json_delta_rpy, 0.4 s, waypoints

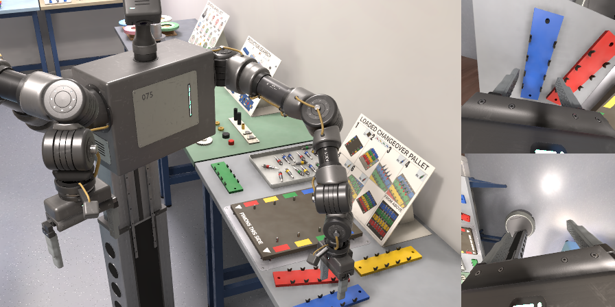R 452 -446 462, 0 0 -100, 0 -100 0, 110. L 609 161 68, 0 1 -100, -94 35 0, 74. Base. Camera 1224 -798 1107, -63 60 -49, 69 72 -1

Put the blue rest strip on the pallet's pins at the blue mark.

{"right": {"position": {"x": -0.4, "y": 0.0, "z": 0.1}}, "left": {"position": {"x": 4.3, "y": -3.9, "z": -54.3}, "rotation": {"roll": -0.1, "pitch": 0.2, "yaw": 0.2}}}
